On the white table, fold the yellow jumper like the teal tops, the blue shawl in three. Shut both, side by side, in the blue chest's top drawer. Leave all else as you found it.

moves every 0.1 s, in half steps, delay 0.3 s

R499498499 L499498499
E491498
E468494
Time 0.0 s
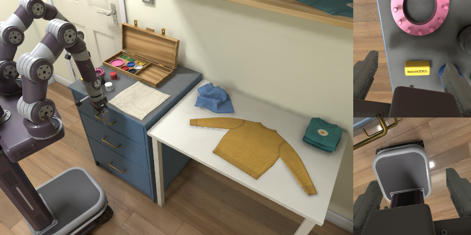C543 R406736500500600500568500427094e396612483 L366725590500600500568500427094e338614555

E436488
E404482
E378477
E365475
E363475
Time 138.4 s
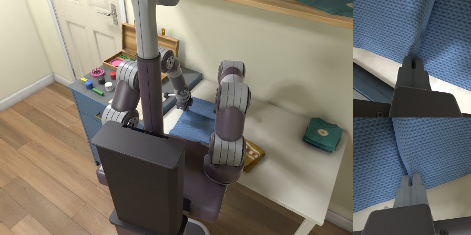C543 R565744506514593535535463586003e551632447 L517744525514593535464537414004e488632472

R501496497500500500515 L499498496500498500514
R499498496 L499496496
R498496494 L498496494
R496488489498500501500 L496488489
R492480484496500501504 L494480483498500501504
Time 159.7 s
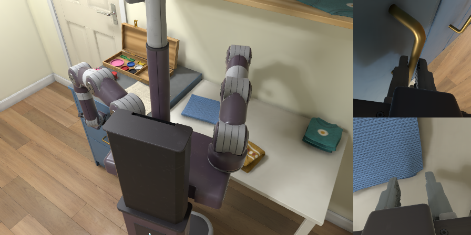C543 R574729531506599516538483591038e561628468 L397768530494570571455562436013e403658484

L501498498501502503500
hold
hold
hold
L492498486
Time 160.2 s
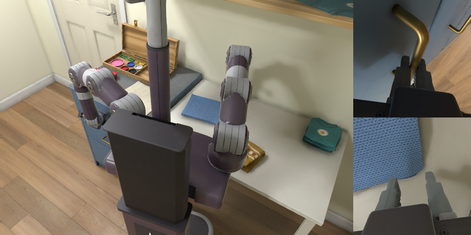C543 R574729531506599516538483591038e561628468 L396767530493570571456562435010e403658484

L485498475
L482498468
L482498468
L481498470
L481498470
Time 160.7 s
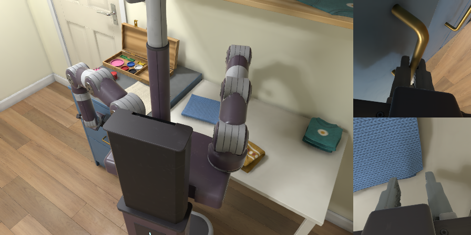C543 R574729531506599516538483591038e561628468 L394767526493570571456562435010e400658480

L481498470
L482498471
L488498481
hold
hold
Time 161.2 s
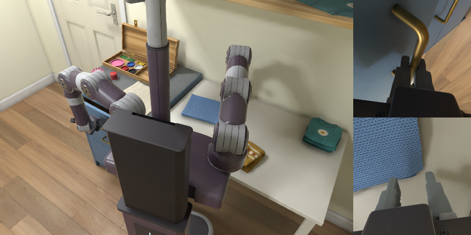C543 R574729531506599516538483591038e561628468 L388767518494570571456562435010e395657473

hold
L486498480
L474498461
L468498453
L468498453
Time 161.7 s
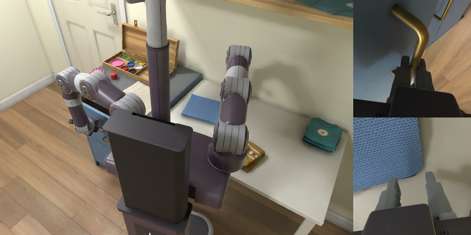C543 R574729531506599516538483591038e561628469 L387767516493570571456562435010e394657471

L467498455
L468498456
L467498455
L467498455
L465498454
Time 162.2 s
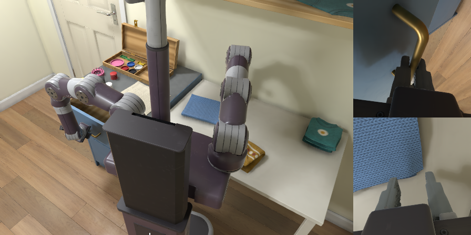C543 R574729531506599516538483591038e561628468 L379767504494570571456562435010e387658459

L465498454
L464498455
L464498455
L464498455
L464498455
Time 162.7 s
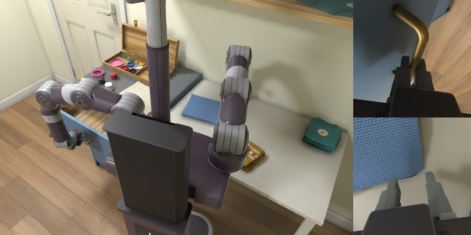C543 R574729531506599516538483591038e561628469 L370767491495570571456562435010e383658447

L464498455
L464498455
L468498464
L472498472
L473498475
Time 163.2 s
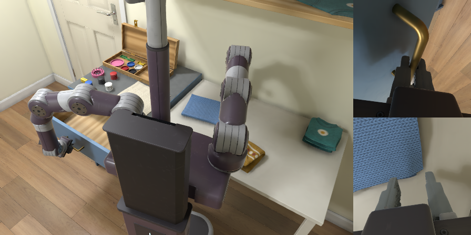C543 R574729531506599516538483591038e561628469 L362767479495570571456562435010e381659435

L473498475
L475498476
L476498478
L480498486
hold
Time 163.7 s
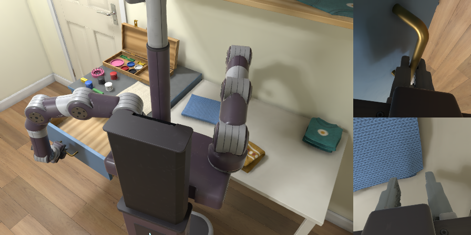C543 R574729531506599516538483591038e561628469 L357767472495570571456562435010e380661429

hold
hold
L486498492
L479498481
L477498477
L478498475
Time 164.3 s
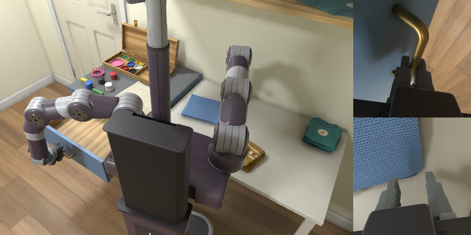C543 R574729531506599516538483591038e561628469 L356767470495570571456562435010e380661427

L478498475
L479498476
L480498474
L481498477
L488498486
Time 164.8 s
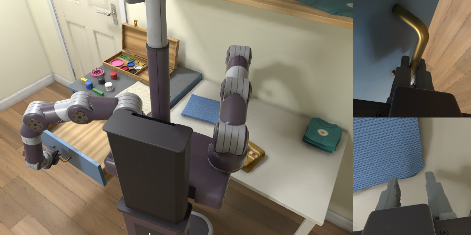C543 R574729531506599516538483591038e561628469 L351767464495570571456562435010e380663422

hold
hold
hold
L495498497501500505510
L497498498501500505516
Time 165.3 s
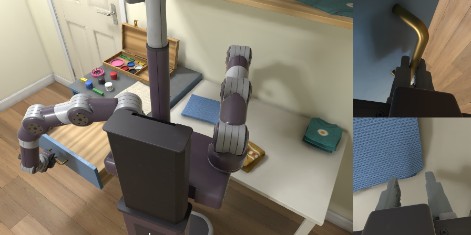C543 R574729531506599516538483591038e561628469 L349767460495570571456562435010e380664421

L502498501
L503494499501502503500
L505482484
L507468469
L506462462
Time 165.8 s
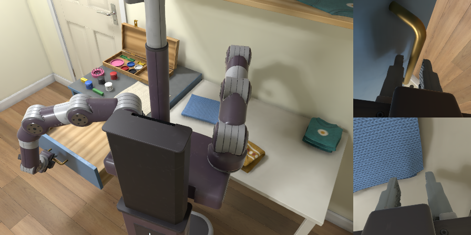C543 R574729531506599516538483591038e561628469 L348767460493570571455562435026e380663420

L505462461
L505462461
L504462465
L503476479
hold
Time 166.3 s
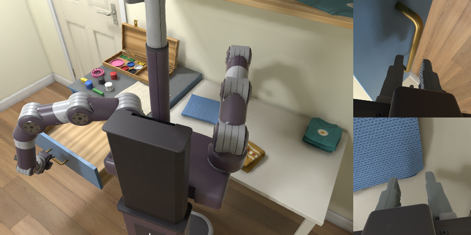C543 R574729531506599516538483591038e561628469 L349759452493570571455561436026e382654413

hold
hold
hold
hold
L503498499
